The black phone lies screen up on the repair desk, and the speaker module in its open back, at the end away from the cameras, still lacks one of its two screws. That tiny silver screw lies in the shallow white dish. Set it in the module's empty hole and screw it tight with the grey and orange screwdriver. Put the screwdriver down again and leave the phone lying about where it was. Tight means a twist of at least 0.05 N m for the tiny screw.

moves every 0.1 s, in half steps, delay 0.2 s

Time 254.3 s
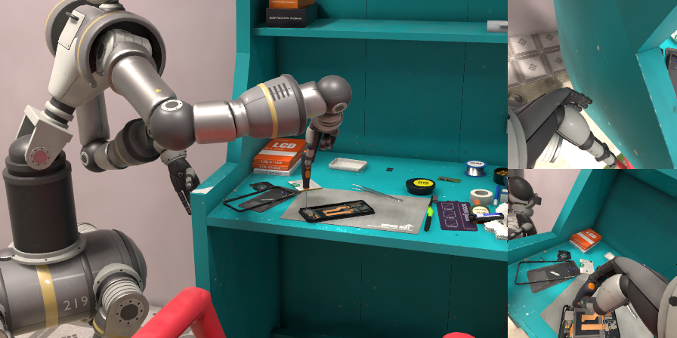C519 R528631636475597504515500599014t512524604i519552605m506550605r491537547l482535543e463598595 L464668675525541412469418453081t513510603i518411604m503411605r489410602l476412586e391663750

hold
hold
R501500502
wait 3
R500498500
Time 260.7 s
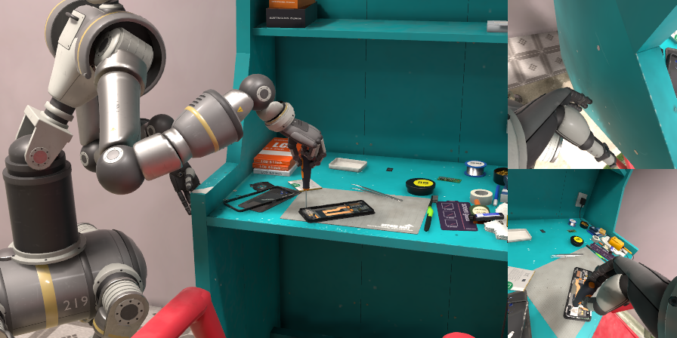C519 R526632635505597524598500482014t512525604i521552606m505550605r491537547l482535543e435621597 L464668675525541412469418453081t513510603i518411604m503411605r489410602l476412586e391663750

R495506503501566502500
R496506505498562501500t505510498m500499500
R497506504498540501500
R500506500
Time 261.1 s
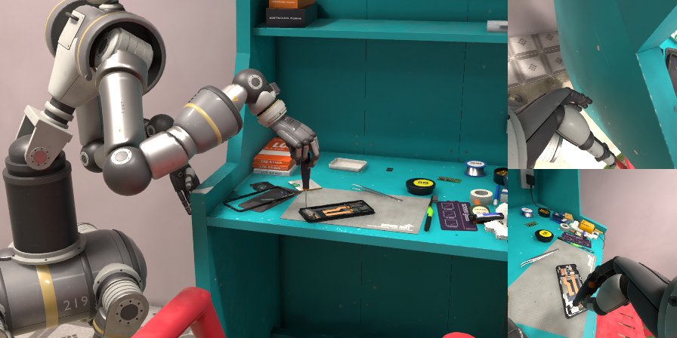C519 R526632635516597520579500438014t512525604i521552606m505550605r491537547l482535543e442620597 L464668675525541412469418453081t513510603i518411604m503411605r489410602l476412586e391663750

hold
hold
R500502500
R500500500500496500500
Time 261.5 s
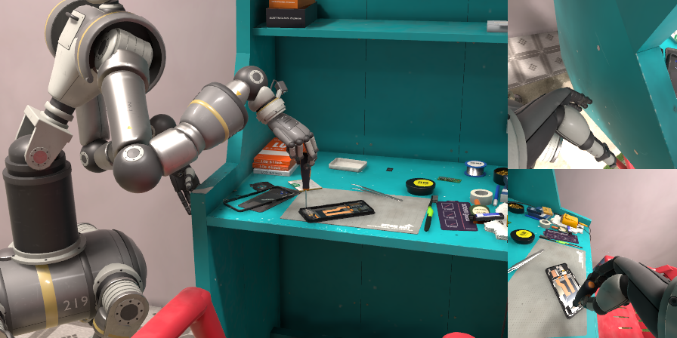C519 R526632635518597518571500430014t513525604i521552606m505550606r491537547l482535543e443620597 L464668675525541412469418453081t513510603i518411604m503411605r489410602l476412586e391663750

R502500499500470500500
R505500497500442500500
R504500495500430500500
R505502497500428500500m500496497
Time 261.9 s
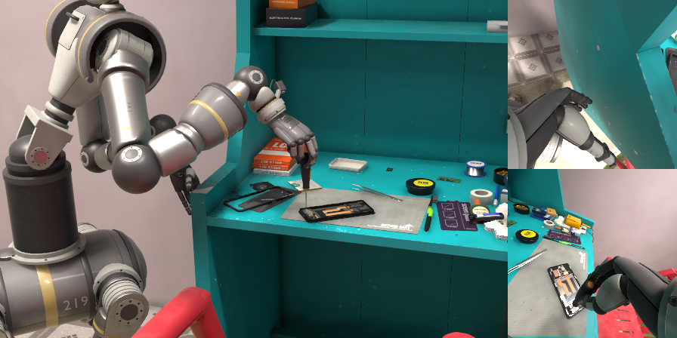C519 R526632636516597519577500437014t514524604i521552606m505550606r491537547l482535543e441621597 L464668675525541412469418453081t513510603i518411604m503411605r489410602l476412586e391663750

R506502499500426500500
R507500501499426498500
R507500501499428498500m500499500
R507502501500428500500
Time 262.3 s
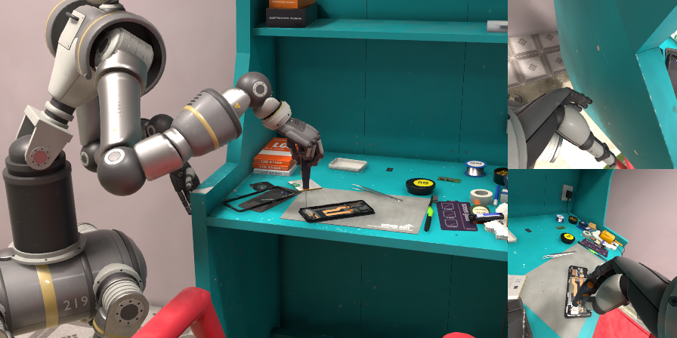C519 R527632635503597525599500485014t515524605i521552606m505548604r491537547l482535543e436620597 L464668675525541412469418453081t513510603i518411604m503411605r489410602l476412586e391663750

R505502502500426500500
R505502504500426500500t500511497
R505500504500426500500
R505500504500426500500
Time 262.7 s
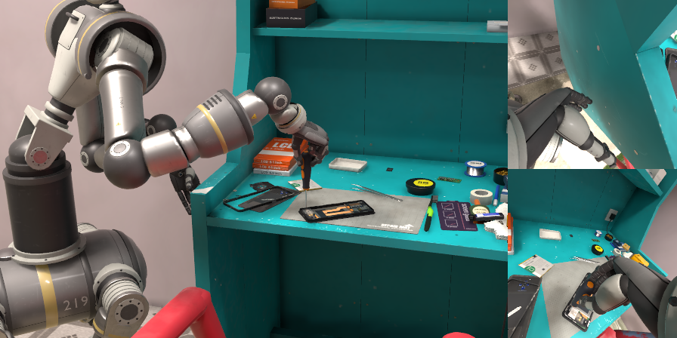C519 R528632635490597523592500539014t515524605i521552606m505548604r491537547l482535543e440616595 L464668675525541412469418453081t513510603i518411604m503411605r489410602l476412586e391663750

R503502505499428498500
R503502505499428498500
R503502505500426500500
R503502505500432500500m501500500
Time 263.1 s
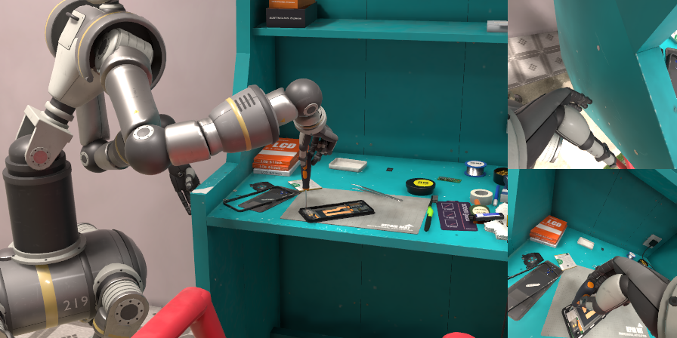C519 R528631636480597515558500581014t514524605i521552606m505548604r491537547l482535543e452608594 L464668675525541412469418453081t513510603i518411604m503411605r489410602l476412586e391663750

R499502503500458500500
hold
hold
hold
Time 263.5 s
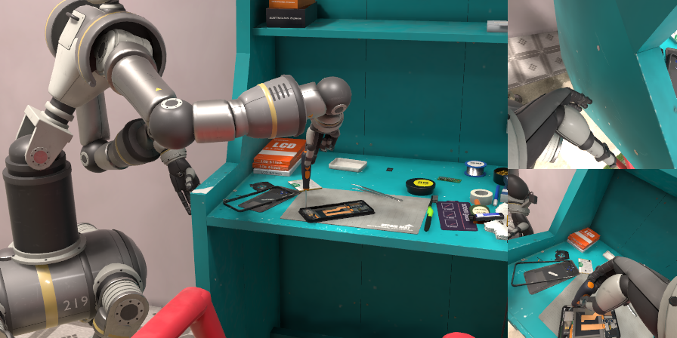C519 R528632637475597504515500599014t514524605i521552606m506549604r491537547l482535543e463597595 L464668675525541412469418453081t513510603i518411604m503411605r489410602l476412586e391663750

R503504501
R502508499500504500500e496496497
R499508498500526500500
R498506496500552500500
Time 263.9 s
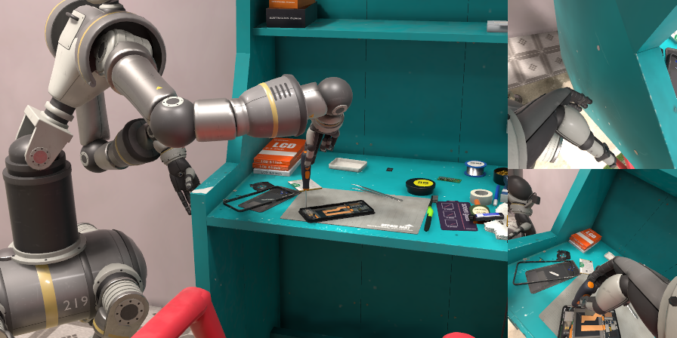C519 R528632637475597505517499599014t514524605i521552606m506549604r491537547l482535543e463596595 L464668675525541412469418453081t513510603i518411604m503411605r489410602l476412586e391663750

R499506494500564500500
R499506494500566500500
R497506495500566500500
R497506495500566500500
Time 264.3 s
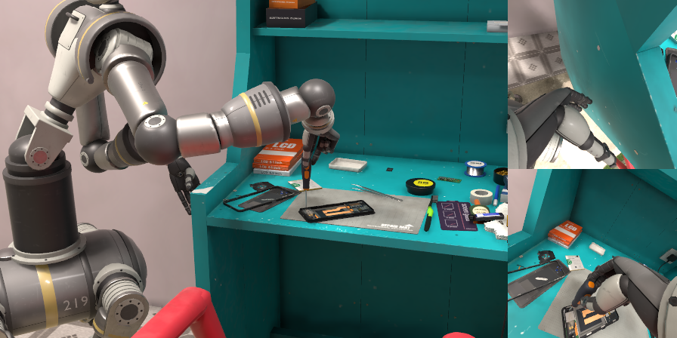C519 R528632636480597514555499583014t513525604i521552606m506550605r491537547l482535543e453607594 L464668675525541412469418453081t513510603i518411604m503411605r489410602l476412586e391663750

R495506496500568500500
R495506496501568502500
R495506496501566502500
R496506497500566500500
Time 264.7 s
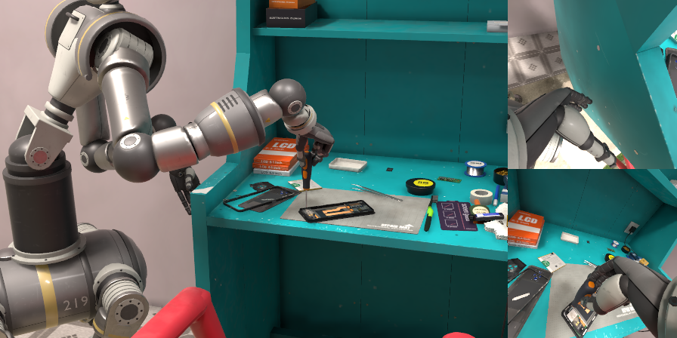C519 R528632636487597522585499552014t512525604i521552606m506550605r491537547l482535543e444613594 L464668675525541412469418453081t513510603i518411604m503411605r489410602l476412586e391663750

R495506498500566500500
R495506498500566500500
R495506498500568500500
R493506499501568502500
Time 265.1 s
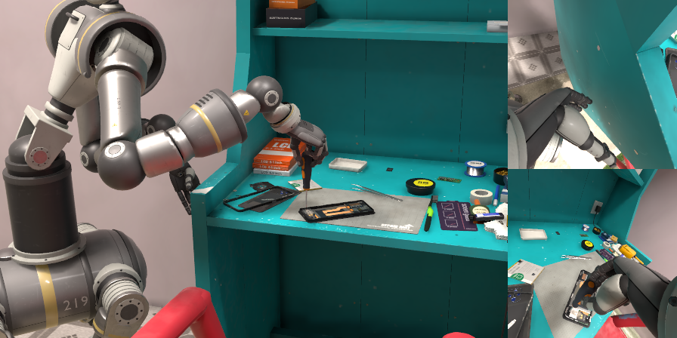C519 R527632635499597525600499507014t512525604i521552606m506550605r491537547l482535543e437617595 L464668675525541412469418453081t513510603i518411604m503411605r489410602l476412586e391663750

R494506501501566502500
R496506502500566500500
R496506502500568500500
R495506503500562500500t504510497
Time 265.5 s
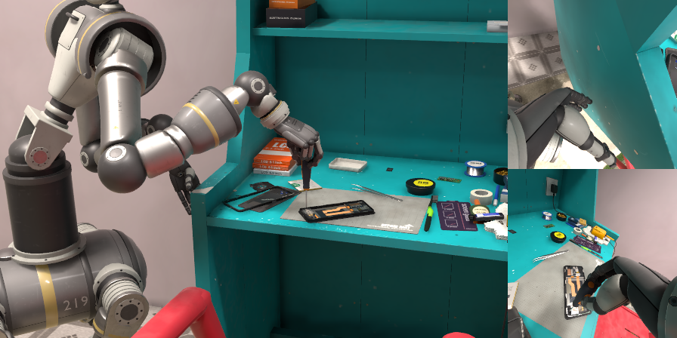C519 R526632635512597522589500454014t512525604i521552606m506550605r491537547l482535543e438619596 L464668675525541412469418453081t513510603i518411604m503411605r489410602l476412586e391663750

R496506502500540500500
hold
hold
hold
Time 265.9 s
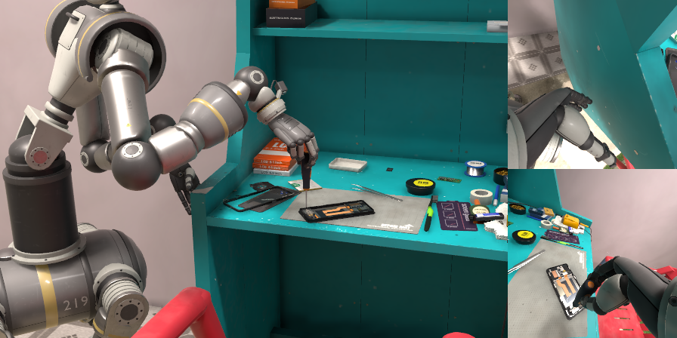C519 R526632636518597518571499430014t513525604i521552606m506550605r491537547l482535543e443618596 L464668675525541412469418453081t513510603i518411604m503411605r489410602l476412586e391663750

R500502500
R502500499499496503500
R504500498500466500500e476500497
R505500497500434500500
R504500495500420500500
